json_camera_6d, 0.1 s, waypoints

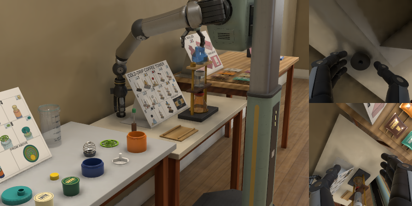R 233 -355 2582, 1 96 28, 99 -5 13, 100, tips 0 -59 145, 23 58 147, 0 58 147, -23 57 147. L -183 44 2306, 1 96 28, 21 27 -94, 67, tips 0 43 145, 23 -40 146, 0 -42 147, -23 -41 147. Base. Camera 732, -1 -96 -29
{"right": {"position": [0.233, -0.355, 2.582], "rotation": [-0.143, -0.276, 0.950, 0.990, -0.054, 0.134], "gripper": 0.100, "thumb": [0.000, -0.059, 0.145], "index": [0.023, 0.058, 0.147], "middle": [0.000, 0.058, 0.147], "ring": [-0.023, 0.057, 0.147]}, "left": {"position": [-0.183, 0.044, 2.306], "rotation": [0.978, -0.064, 0.198, 0.208, 0.270, -0.940], "gripper": 0.067, "thumb": [0.000, 0.043, 0.145], "index": [0.023, -0.040, 0.146], "middle": [0.000, -0.042, 0.147], "ring": [-0.023, -0.041, 0.147]}, "base": [0.000, 0.000, 0.000]}

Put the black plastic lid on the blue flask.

{"right": {"position": [0.232, -0.355, 2.583], "rotation": [-0.143, -0.275, 0.951, 0.989, -0.065, 0.130], "gripper": 0.100, "thumb": [0.000, -0.059, 0.145], "index": [0.023, 0.058, 0.147], "middle": [0.000, 0.058, 0.147], "ring": [-0.023, 0.058, 0.147]}, "left": {"position": [-0.182, 0.050, 2.308], "rotation": [0.978, -0.066, 0.196, 0.207, 0.266, -0.941], "gripper": 0.055, "thumb": [0.000, 0.038, 0.145], "index": [0.023, -0.032, 0.146], "middle": [0.000, -0.033, 0.147], "ring": [-0.023, -0.033, 0.146]}, "base": [0.000, 0.000, 0.000]}
